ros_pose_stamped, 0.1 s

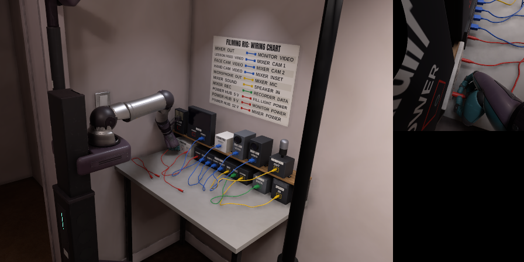R 681 235 26, 48 41 -78, -8 -86 -50, 0, tips 16 38 105, 19 57 108, 6 45 63, -10 43 56, -21 38 54. Base. Camera -597 -1245 858, 66 67 -34, 72 -69 5
pose: {position: {x: 0.6812, y: 0.2349, z: 0.0257}, orientation: {x: -0.936, y: 0.105, z: -0.231, w: 0.243}}
gripper: {position: 0.0000}
thumb: {thumb_x: 0.0157, thumb_y: 0.0378, thumb_z: 0.1050}
index: {index_x: 0.0186, index_y: 0.0568, index_z: 0.1084}
middle: {middle_x: 0.0061, middle_y: 0.0454, middle_z: 0.0628}
ring: {ring_x: -0.0101, ring_y: 0.0428, ring_z: 0.0559}
little: {little_x: -0.0211, little_y: 0.0377, little_z: 0.0543}
base: {forward: 0.0000, left: 0.0000, turn_left: 0.000}

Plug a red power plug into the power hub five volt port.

pose: {position: {x: 0.6795, y: 0.2351, z: 0.0255}, orientation: {x: -0.937, y: 0.105, z: -0.230, w: 0.243}}
thumb: {thumb_x: 0.0218, thumb_y: 0.0615, thumb_z: 0.0862}
index: {index_x: 0.0236, index_y: 0.0337, index_z: 0.0900}
middle: {middle_x: 0.0061, middle_y: 0.0455, middle_z: 0.0627}
ring: {ring_x: -0.0102, ring_y: 0.0428, ring_z: 0.0556}
little: {little_x: -0.0199, little_y: 0.0377, little_z: 0.0540}
base: {forward: -0.0001, left: -0.0001, turn_left: 0.000}
